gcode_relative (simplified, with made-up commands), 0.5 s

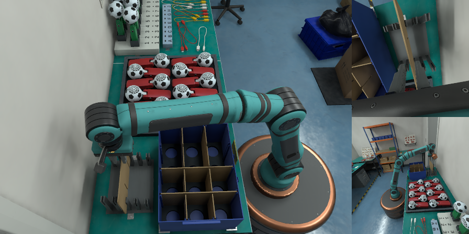R 794 214 253, 0 0 -100, 100 7 0, 20. Base. Camera 596 547 1014, 2 -55 -83, -100 -4 0

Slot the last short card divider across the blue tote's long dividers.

G91 G1 X0.2 Y0.8 Z-35.7
